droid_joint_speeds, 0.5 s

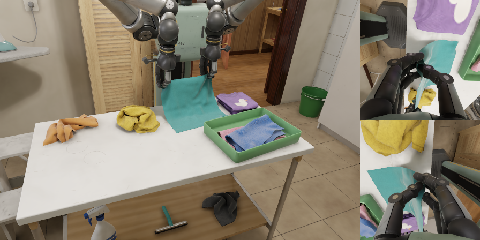R joints 144 43 -131 130 -69 39 -13, 371 -235 942, -18 0 -98, -98 0 18, 0, tips 0 -2 144, 23 -5 144, 0 12 150, -23 -5 144. L joints 130 10 -105 116 -63 35 20, 375 -24 954, -6 0 -100, 100 1 -6, 0, tips 0 3 142, 23 0 144, 0 -12 148, -23 0 144. Torso joints 604. Base. Camera 1327 -592 1374, -78 36 -51, 40 92 3

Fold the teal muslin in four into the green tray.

[-0.10, 0.04, -0.02, 0.08, 0.03, -0.02, 0.05, 1.00, 0.000, 0.000, 0.000, 0.000, 0.000, 0.000, 0.000, 0.000, 0.000, 0.000, 0.000, 0.000, -0.10, 0.00, 0.02, 0.10, 0.04, -0.07, 0.12, 1.00, 0.000, 0.000, 0.000, 0.000, 0.000, 0.000, 0.000, 0.000, 0.000, 0.000, 0.000, 0.000, 0.000, 0.000, 0.000, 0.000]
